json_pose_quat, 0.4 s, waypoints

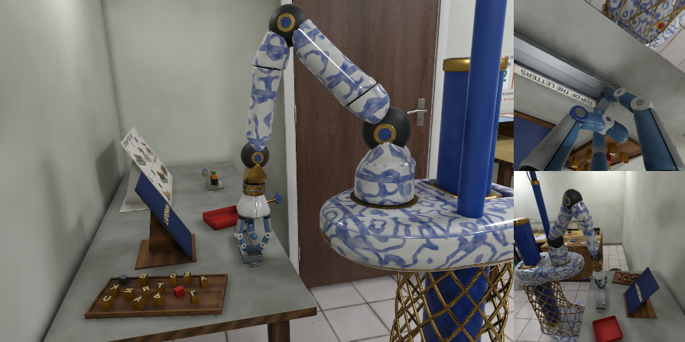R 376 -128 41, 9 1 -100, 2 100 1, 27, tips 0 28 103, 16 8 147, -16 9 147. Base. Camera 536 836 523, -18 -95 -27, -98 20 -5
{"arm": {"position": [0.376, -0.128, 0.041], "rotation": [0.045, 0.008, 0.999, 0.003], "gripper": 0.027, "thumb": [0.000, 0.028, 0.103], "index": [0.016, 0.008, 0.147], "middle": [-0.016, 0.009, 0.147]}, "base": [0.000, 0.000, 0.000]}

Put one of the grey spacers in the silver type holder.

{"arm": {"position": [0.378, -0.128, 0.039], "rotation": [-0.009, 0.008, 1.000, 0.000], "gripper": 0.013, "thumb": [0.000, 0.029, 0.102], "index": [0.012, 0.010, 0.144], "middle": [-0.011, 0.008, 0.145]}}
